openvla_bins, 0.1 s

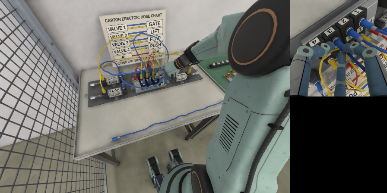R 89 -120 667, -54 31 79, -65 -75 -15, 15, tips 0 -17 147, 12 11 146, -7 12 145. Base. Head -17 53. Camera 553, 0 -61 -80

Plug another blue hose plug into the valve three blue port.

127 124 124 128 128 128 0 128 128 128 128 128 128 128 128 128 128 128 128 128 128
